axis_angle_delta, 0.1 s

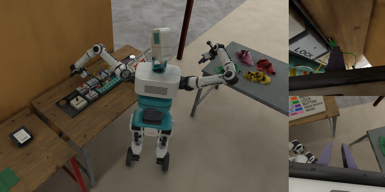R 369 -354 337, 41 29 -87, 57 -82 -1, 31. L 328 648 67, 62 -24 -75, 64 70 31, 0. Base. Camera -1241 -21 1496, 69 6 -72, 13 -99 5

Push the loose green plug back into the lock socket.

right position: 0.0 0.0 0.0
left position: 0.0 0.0 -0.1; rotation: 0.16 0.88 0.44 2.2
base: 0.0 0.0 0.0
